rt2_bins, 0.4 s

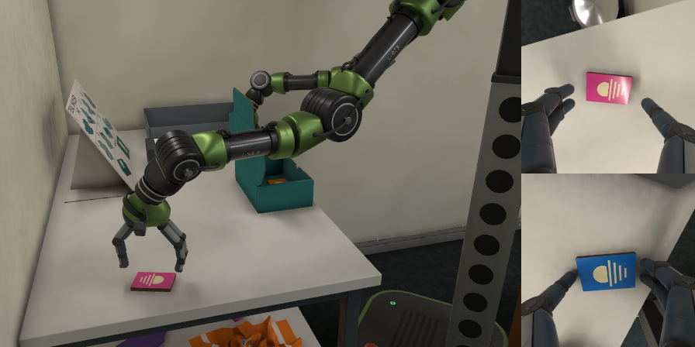R 689 9 816, 0 -1 -100, -42 -91 1, 89, tips 0 -54 145, 12 52 146, -12 52 146. L 459 776 852, -1 0 -100, 89 45 -1, 95, tips 0 57 145, 12 -55 147, -12 -55 147. Base. Camera -126 1392 1375, 45 -81 -38, -88 -48 0

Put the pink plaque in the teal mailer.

0 128 128 128 128 128 128 125 128 132 128 128 123 128 128 122 128 127 128 106 128 128 127 63 128 128 128 128 128 128 128 128 128 128 128 128
